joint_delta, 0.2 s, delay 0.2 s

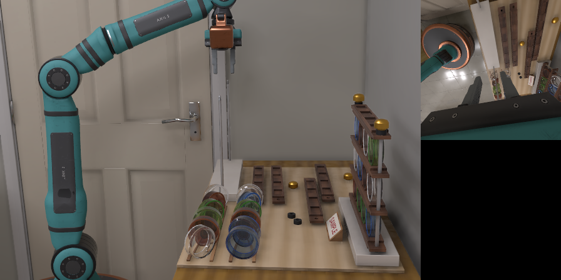R joints -27 -4 75 -11 111 99, 527 196 375, 4 -17 -98, 97 25 0, 41. Camera 1047 -1423 560, -32 92 -23, 95 33 -3

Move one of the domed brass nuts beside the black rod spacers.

R540517572534379309501
